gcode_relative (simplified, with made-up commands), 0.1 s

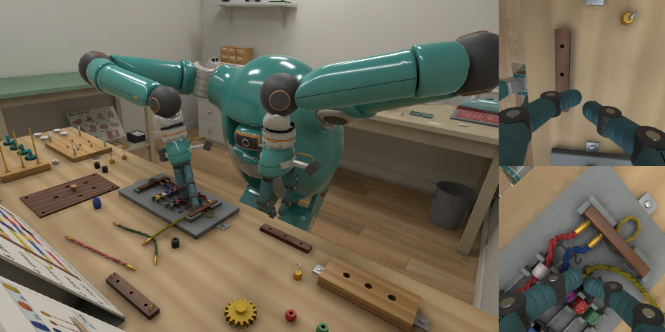R 393 7 38, -3 28 -96, 65 73 19, 46, tips 0 -7 142, 12 102 130, -12 9 145. L 381 244 93, -7 0 -100, 100 0 -7, 48, tips 0 9 145, 12 -9 146, -12 -103 128. Base. Camera 851 517 434, -73 -54 -42, -60 80 4

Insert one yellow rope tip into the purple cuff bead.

T1 G91 G1 X0.0 Y0.0 Z0.0 A0.0 B0.0 C0.0 S50.4
T1 M100 (thumb) 0.0 0.4 1.5
T2 G91 G1 X0.0 Y0.0 Z0.0 A0.0 B0.0 C0.0 S48.4
